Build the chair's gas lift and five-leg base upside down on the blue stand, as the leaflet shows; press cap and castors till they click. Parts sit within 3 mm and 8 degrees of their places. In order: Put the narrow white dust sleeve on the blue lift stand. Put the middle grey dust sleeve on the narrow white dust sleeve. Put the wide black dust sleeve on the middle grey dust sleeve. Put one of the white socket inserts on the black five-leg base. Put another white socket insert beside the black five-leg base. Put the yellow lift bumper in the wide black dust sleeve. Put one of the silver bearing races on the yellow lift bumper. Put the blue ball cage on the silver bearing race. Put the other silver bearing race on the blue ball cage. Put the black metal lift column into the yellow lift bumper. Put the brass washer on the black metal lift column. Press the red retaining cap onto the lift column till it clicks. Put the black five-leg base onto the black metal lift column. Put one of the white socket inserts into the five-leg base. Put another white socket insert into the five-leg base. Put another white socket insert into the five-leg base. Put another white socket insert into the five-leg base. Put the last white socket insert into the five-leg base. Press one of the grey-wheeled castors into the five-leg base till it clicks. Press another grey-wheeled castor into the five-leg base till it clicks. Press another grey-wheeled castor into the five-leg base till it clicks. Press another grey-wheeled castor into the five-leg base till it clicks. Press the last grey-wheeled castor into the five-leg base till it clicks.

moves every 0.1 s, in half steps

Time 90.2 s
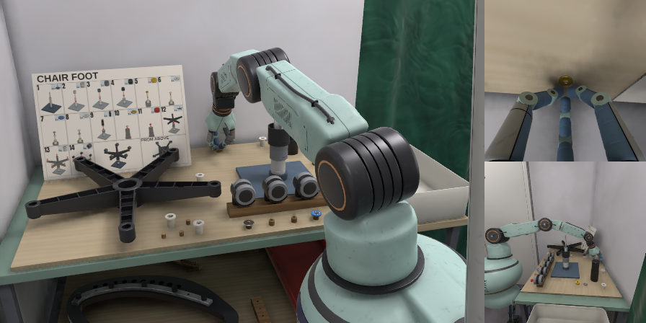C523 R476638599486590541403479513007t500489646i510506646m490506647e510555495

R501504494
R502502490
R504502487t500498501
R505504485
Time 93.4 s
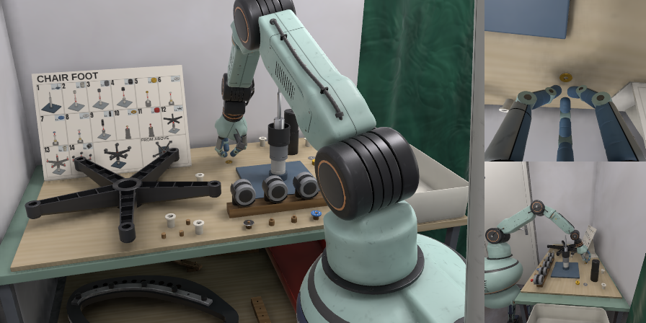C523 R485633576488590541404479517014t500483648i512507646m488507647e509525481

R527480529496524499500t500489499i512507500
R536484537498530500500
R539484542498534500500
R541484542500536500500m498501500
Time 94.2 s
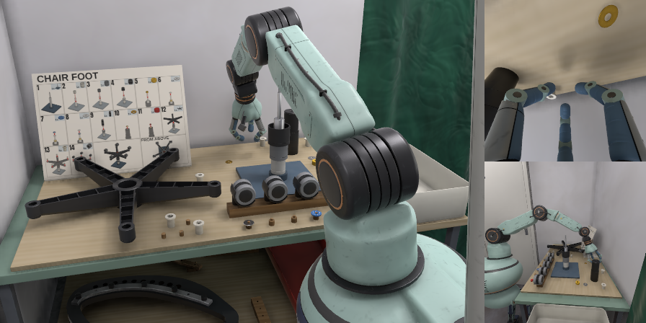C523 R503626594509591541424480562037t500474647i523513646m477513647e514534489

R538488537504532499500
R532490534504528499500
R525496529504524499500
R518506522504516501500
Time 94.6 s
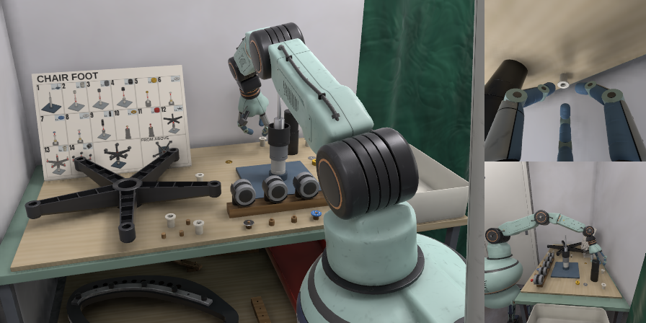C523 R510625601518590541438478575037t500474647i523513646m477513647e517542493

R513512517502508500500
R508510512502504500500
hold
hold
hold
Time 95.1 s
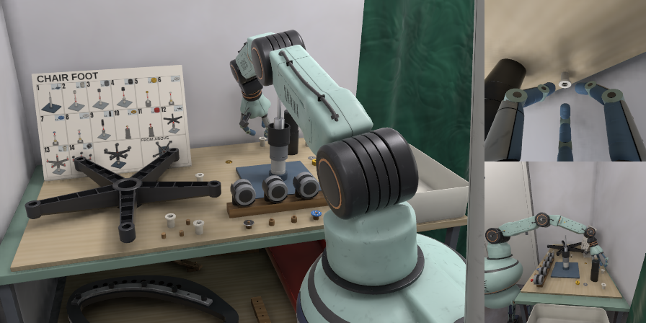C523 R511626603518589541440477577037t500474647i523513646m477513647e518546495

hold
R503510505
R504520509
R506528513
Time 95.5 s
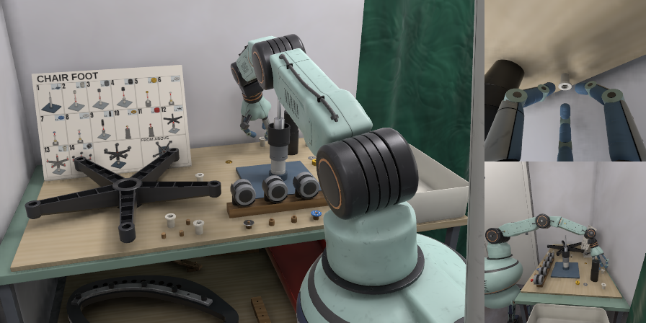C523 R512629604518589541440477577037t500474647i523513646m477513647e518549496

R506530513
R506526511
R504520509
R503516507
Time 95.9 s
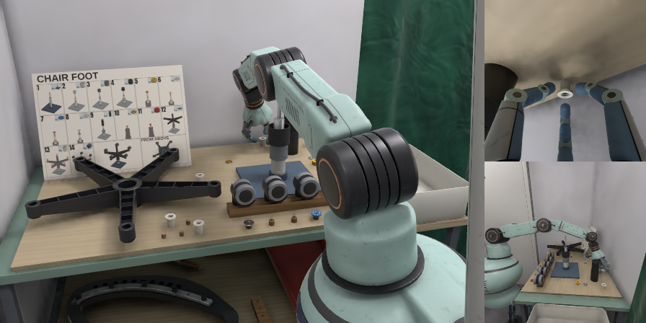C523 R513634606518589541440477577037t500474647i523513646m477513647e519556498

R503512507
R501506504
hold
Rt500506500i495497500m506497500
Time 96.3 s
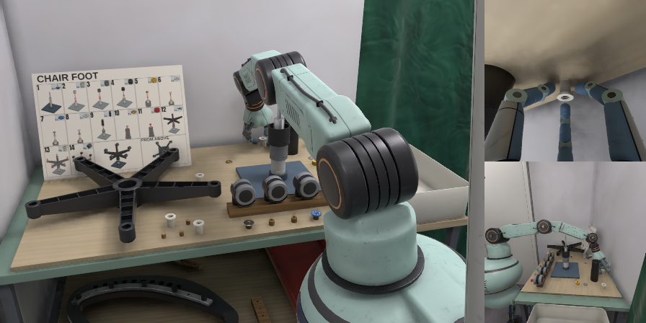C523 R513636607518589541440477577037t500474647i523513646m477513647e520558499

Ri491495500m509495500
Rt500506500m505497500
Rt500506500i495497500m505497500
Rt500503499i498499499m503498499
